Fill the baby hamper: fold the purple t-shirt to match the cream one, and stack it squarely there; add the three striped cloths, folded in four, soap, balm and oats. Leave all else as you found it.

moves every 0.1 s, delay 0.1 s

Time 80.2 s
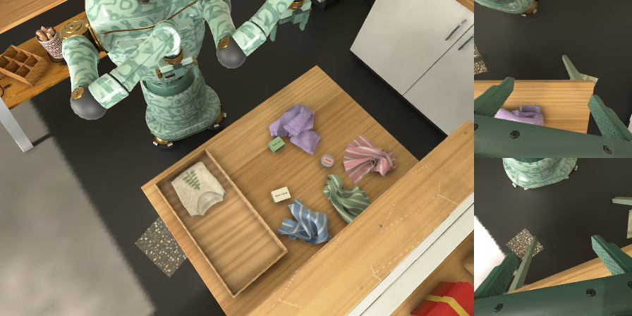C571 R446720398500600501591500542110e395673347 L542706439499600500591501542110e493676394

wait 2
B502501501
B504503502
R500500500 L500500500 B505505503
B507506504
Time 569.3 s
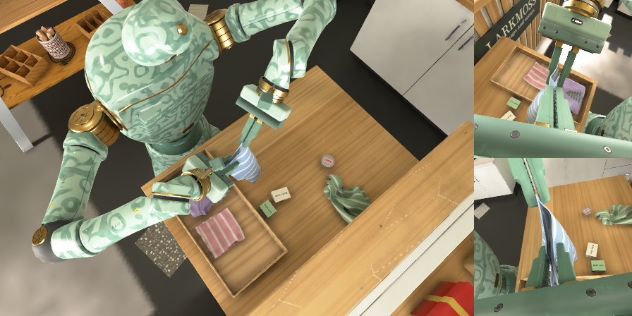C571 R496676305555561557572500431012e399664255 L500660311458571444420500560002e550639407

R494505495
R494506496
R494506496
R495506496
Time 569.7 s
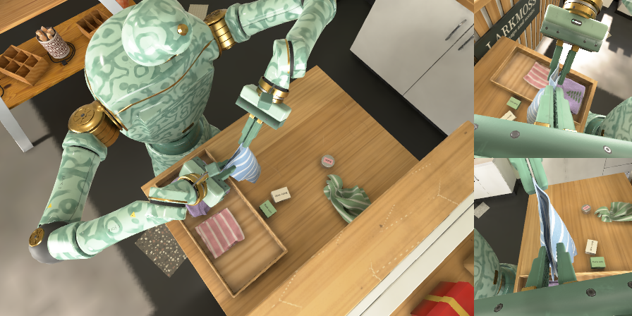C571 R494678303555561557572500431012e396666254 L500660311458571444420500560002e550639407

R496504497
R497503498
hold
hold
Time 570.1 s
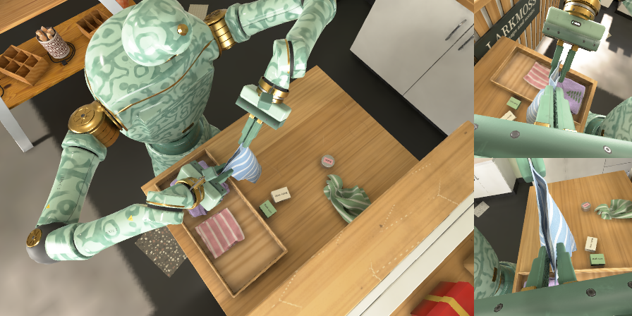C571 R492681301555561557572500431012e394668254 L500660311458571444420500560002e550639407

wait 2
R497500503
R495500505
R493499507499500500500e494495501
R492499509
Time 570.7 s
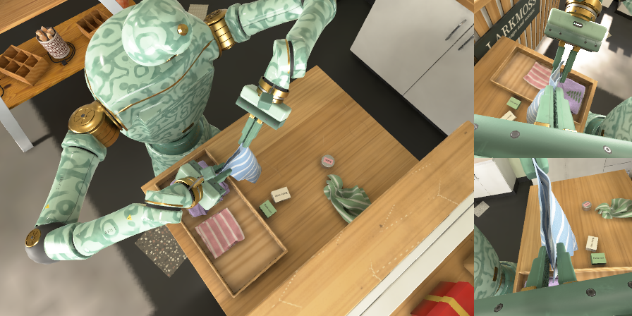C571 R491681302555561557572500431012e393668254 L500660311458571444420500560002e550639407

R493499509
R494499508
R496500506
R498501506
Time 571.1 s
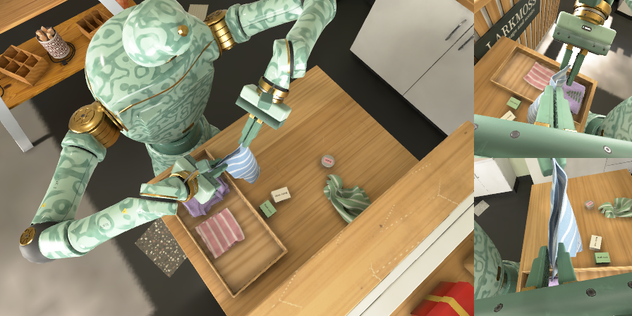C571 R488681305555562556572499431012e391666255 L500660311458571444420500560002e550639407

R500503506
R502504506
R502503505
R502502504
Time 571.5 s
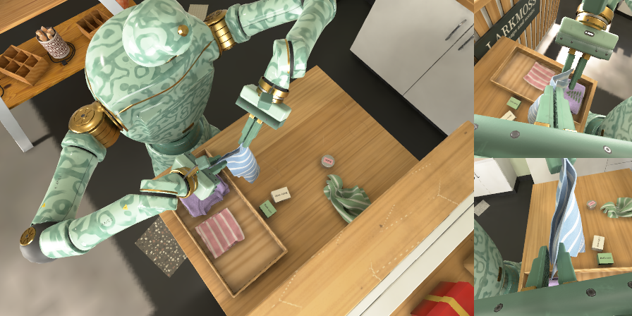C571 R488682308555562556572500431012e391667254 L500660311458571444420500560002e550639407

R500501503
hold
hold
hold
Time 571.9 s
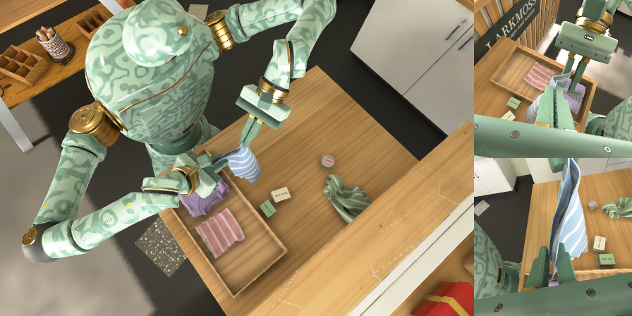C571 R489683309555562556572500431012e392667254 L500660311458571444420500560002e550639407

hold
hold
hold
hold
hold
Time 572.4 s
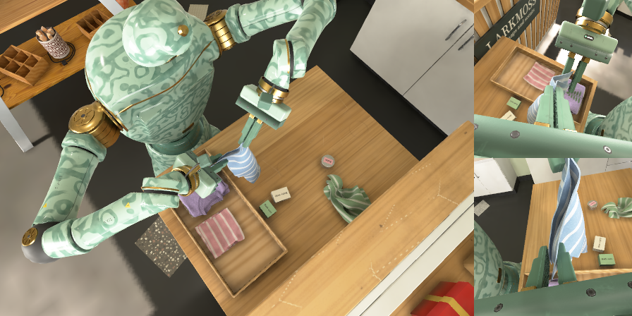C571 R489683309555562556572500431012e392667254 L500660311458571444420500560002e550639407

hold
hold
hold
hold
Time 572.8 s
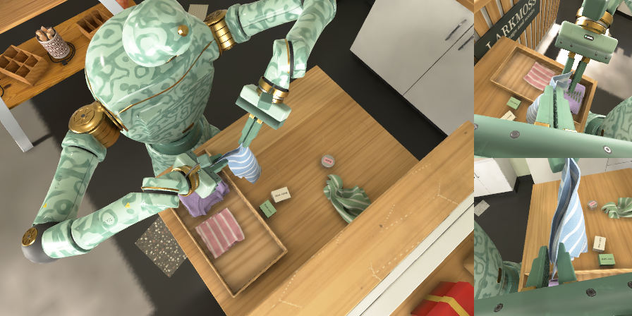C571 R489683309555562556572500431012e392667254 L500660311458571444420500560002e550639407

R500500501500500500507
R499499502
R498499503500500500508
R498499504
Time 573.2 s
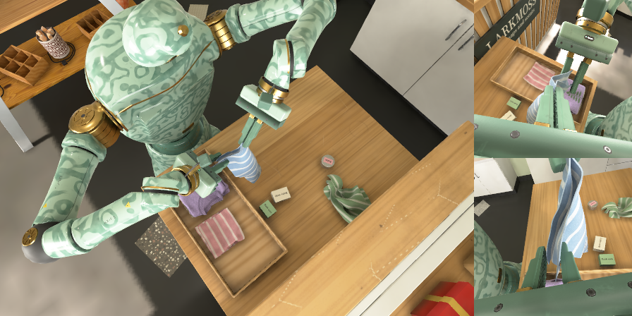C571 R488683309555562557572500431026e392667254 L500660311458571444420500560002e550639407

R498499504
R499500504
R501501504
R502502505501500500500
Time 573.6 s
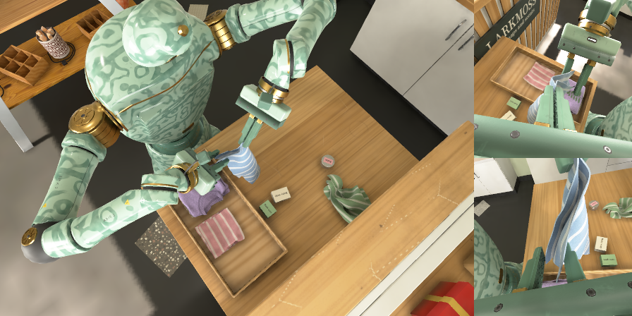C571 R488683310555562556572500431026e392666254 L500660311458571444420500560002e550639407

R503502506
R504503506
R505504506
R504504505
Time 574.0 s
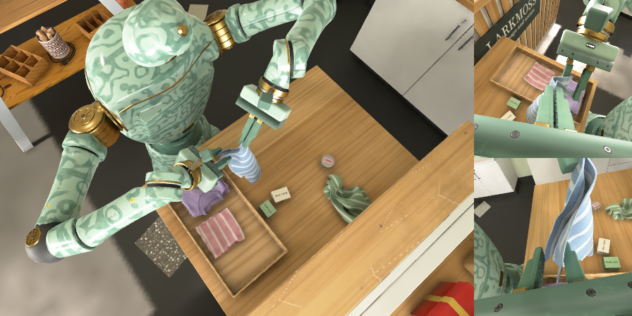C571 R490684313555561557572500431026e395667254 L500660311458571444420500560002e550639407

R504504505
R503503505
R502502504
hold
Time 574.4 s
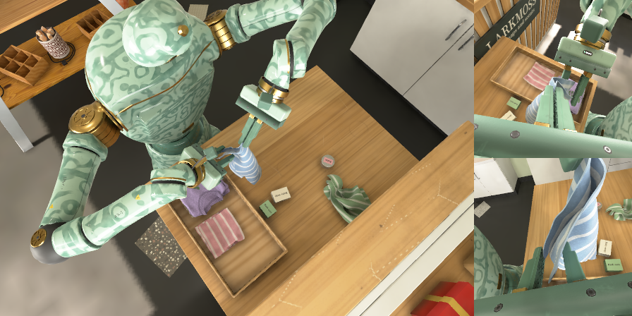C571 R492686315555561557572500431026e397667254 L500660311458571444420500560002e550639407

hold
R500499500
hold
hold
R497498498
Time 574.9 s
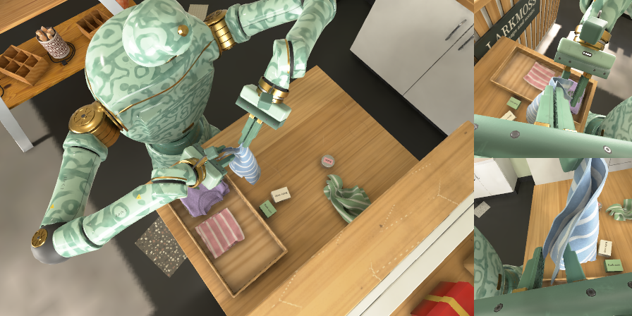C571 R492686315555561557572500431026e397667254 L500660311458571444420500560002e550639407

R495495495
R493493492
R493493491
R493493490
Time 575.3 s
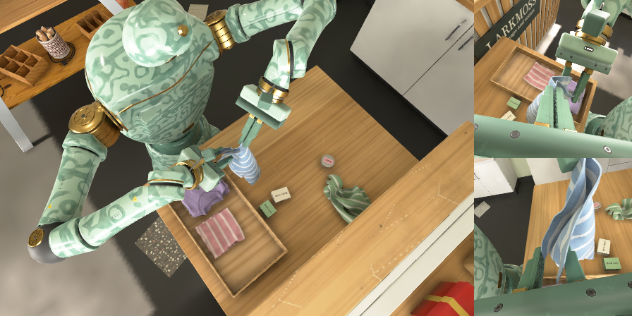C571 R490684313555561557572500431026e395667254 L500660311458571444420500560002e550639407

R493493490499499500500
R495494490
R497495490
R498495490
